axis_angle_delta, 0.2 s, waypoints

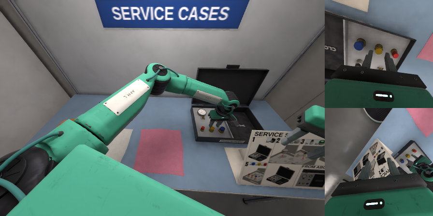R 405 -279 361, 0 0 -100, 34 94 0, 48. L 618 -116 99, 0 1 -100, -43 90 1, 35. Base. Head 23 46. Camera 130 29 662, 64 27 -72, 39 -92 0

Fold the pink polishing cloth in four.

right position: 0.0 0.0 0.0; rotation: -0.98 -0.17 -0.03 0.1
left position: 0.1 0.9 3.6; rotation: 0.24 0.19 -0.95 0.3
base: 0.0 0.0 0.0
head: -0.1 0.0
